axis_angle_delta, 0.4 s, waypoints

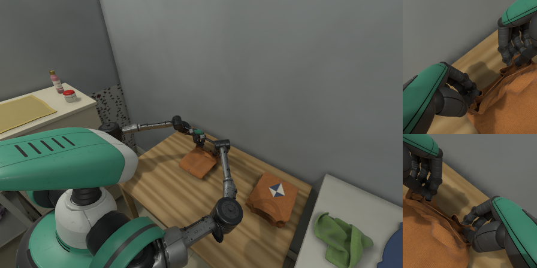R 724 -54 39, -4 21 -98, 97 24 2, 0, tips 18 48 120, 26 57 126, 4 53 123, -13 51 121, -27 53 110. L 725 64 41, -2 -22 -98, -97 24 -3, 0, tips 16 -52 119, 25 -54 124, 4 -56 125, -13 -52 122, -28 -54 109. Base. Camera 46 -444 812, 63 46 -63, 61 -79 3

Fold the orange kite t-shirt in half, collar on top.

right position: -0.7 0.0 2.0; rotation: -0.38 0.92 -0.01 0.9; thumb: 0.1 2.3 -1.4; index: -0.7 -1.9 -0.8; middle: 0.1 -0.7 -0.3; ring: 0.0 -0.1 0.0; little: 0.0 -0.1 0.0
left position: -0.8 0.0 2.0; rotation: 0.21 0.98 0.00 1.2; thumb: 0.3 -2.1 -1.2; index: -0.5 1.6 -0.7; middle: 0.0 1.0 -0.5; ring: 0.0 0.0 0.0; little: 0.0 0.1 0.0
base: 0.0 0.0 0.0
